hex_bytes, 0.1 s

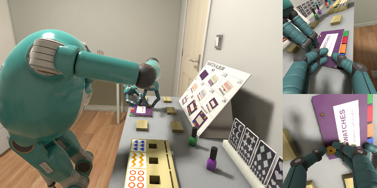R 64 358 914, 0 100 -2, -98 0 22, 13, tips 0 -16 145, 12 13 146, -12 17 146. L -17 360 941, 38 43 -82, -90 36 -22, 7, tips 0 12 145, 12 -12 146, -12 -12 147. Base. Camera 388, 1 31 95, 100 -3 0

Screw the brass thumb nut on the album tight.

7FA8008008077F884CFFF800800800800800800800800800800800800800800800E54800800800800800800800800800800800800
